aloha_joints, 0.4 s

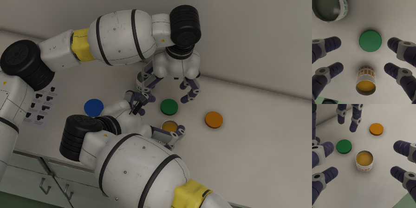R joints 122 -13 -97 91 75 -92 -162, 662 223 200, 76 -9 -65, -11 -99 1, 116, tips 30 -71 234, 29 71 234, -29 71 234, -29 -71 234. L joints 97 31 -77 75 -89 109 0, 809 305 120, -2 4 -100, 70 -71 -4, 90, tips 29 58 235, 29 -58 235, -29 -58 235, -29 58 235. Torso joints 525. Camera 263 -56 1110, 41 31 -86, 68 -73 6
[1.697, 0.536, -1.351, 1.308, -1.554, 1.911, -0.007, 0.45, 0.029, 0.058, 0.235, 0.029, -0.058, 0.235, -0.029, -0.058, 0.235, -0.029, 0.058, 0.235, 2.137, -0.219, -1.701, 1.588, 1.301, -1.603, -2.820, 0.57, 0.030, -0.071, 0.234, 0.029, 0.071, 0.234, -0.029, 0.071, 0.234, -0.029, -0.071, 0.234, 0.525]

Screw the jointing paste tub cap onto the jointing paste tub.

[1.729, 0.540, -1.411, 1.292, -1.504, 1.836, 0.025, 0.45, 0.029, 0.058, 0.235, 0.029, -0.058, 0.235, -0.029, -0.058, 0.235, -0.029, 0.058, 0.235, 2.170, -0.111, -1.946, 1.910, 0.681, -1.191, -2.658, 0.57, 0.030, -0.070, 0.234, 0.029, 0.071, 0.234, -0.029, 0.071, 0.234, -0.029, -0.071, 0.234, 0.524]
